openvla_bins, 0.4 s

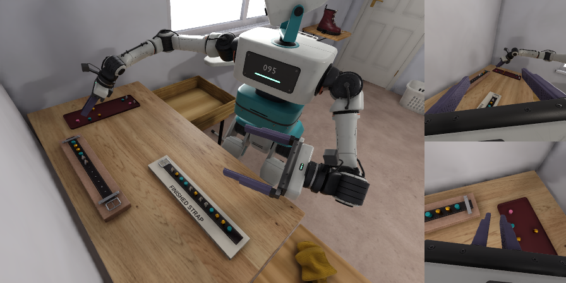R -557 -134 944, -67 64 37, -26 -68 69, 23. L 70 22 556, -89 -32 34, 44 -79 42, 128. Base. Camera 692, 8 -73 -68

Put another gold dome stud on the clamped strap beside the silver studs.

101 79 194 120 130 173 46 128 128 128 128 128 128 255 128 128 128
